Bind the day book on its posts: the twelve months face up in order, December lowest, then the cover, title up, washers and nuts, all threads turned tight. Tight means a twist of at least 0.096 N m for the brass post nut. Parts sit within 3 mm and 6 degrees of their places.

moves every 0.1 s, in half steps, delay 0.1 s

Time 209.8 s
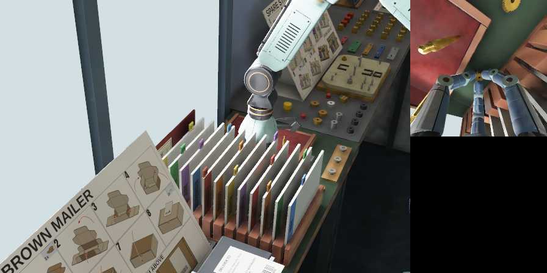C534 R531716538497600496454495411013t500485647i514507647m488507647e577580528

R545504476
R545504476
R545504476m501502500
R547504477i499501500
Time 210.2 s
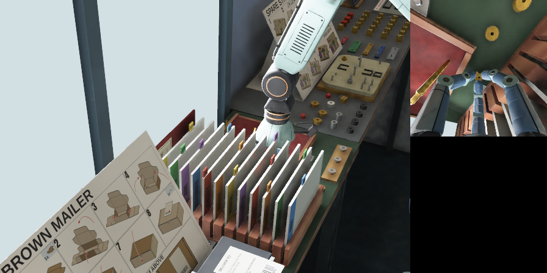C534 R541716533497600496454495411013t500485647i513507646m488507647e580576526

R546504483
R547502490
R538502498
R528504505
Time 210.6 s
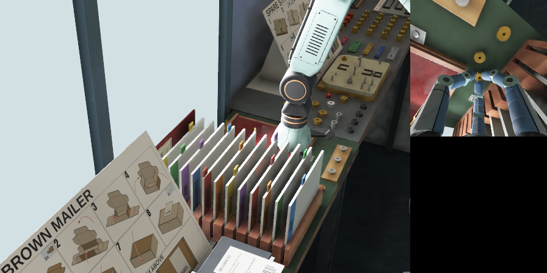C534 R550716530497600496454495411013t500485647i512508647m487508647e582573525

Rm501500499
R505502503i499499499
Rm501499499
hold
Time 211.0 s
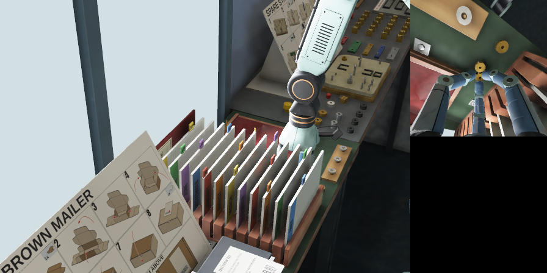C534 R554716530498600496454495411014t500485647i513508647m488509646e584572526

Ri499499500
R500502500m501499500
hold
hold
hold
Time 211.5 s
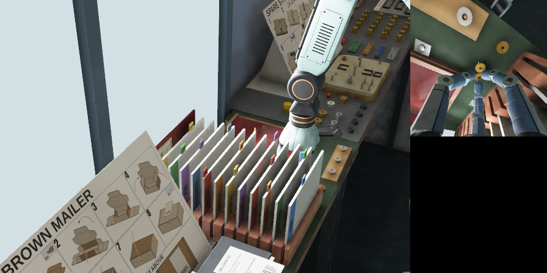C534 R554716530498600496454496411013t500485647i513507646m488508646e584572526

Rm500499501
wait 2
R500490500
R499476501i499500500
R499458501
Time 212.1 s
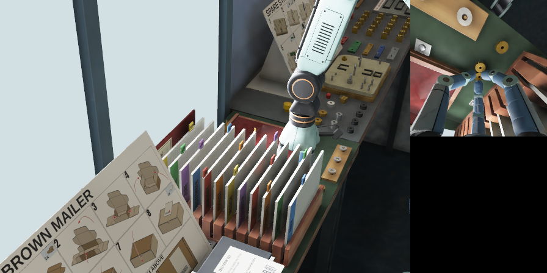C534 R554715530498600496454496411013t500485647i512507646m488507647e584571526

R500444500i500501500m500500499
R499428501497508500500
R496418504496518498500i501500500m500501500
R494420505495526497500
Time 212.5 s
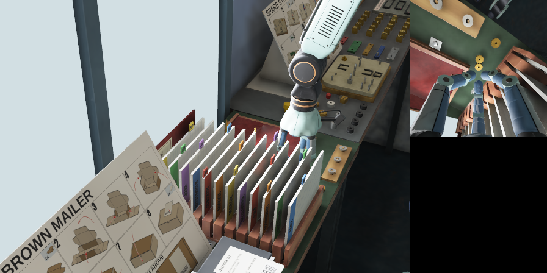C534 R554703531498600495452495412012t500485647i512507646m488507646e593563523

R493426504493532495500
R491428502490536495500
R491430502490538495500
R490432501490538495500
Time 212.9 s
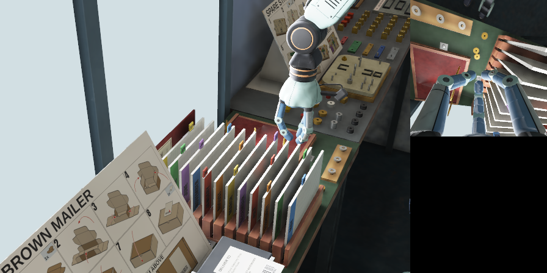C534 R552686531498600491433492426013t500485647i513507646m488508647e604556519

R489436499490536495500
R487444498492536497500
R486452493492536497500
R484458488490536495500
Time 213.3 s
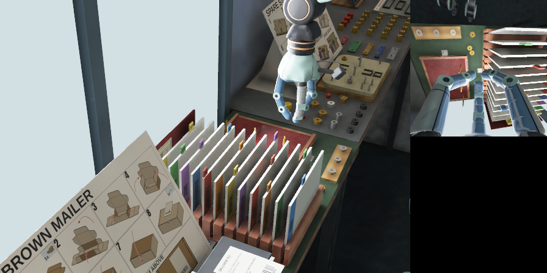C534 R550672531498599484415490449013t500485647i513507646m488508647e611552517

R483466483490536495500
R481476479492536497500
R479482476492536497500
R476490470492538497500
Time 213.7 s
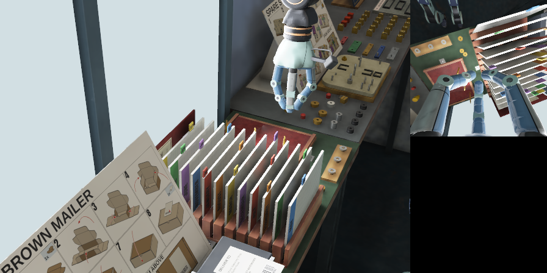C534 R546664527496598479404490475013t500485647i513507646m488508647e614551516

R474496467492538497500
R474500467492536497500
R475502466492536497500
R474504464490536498500
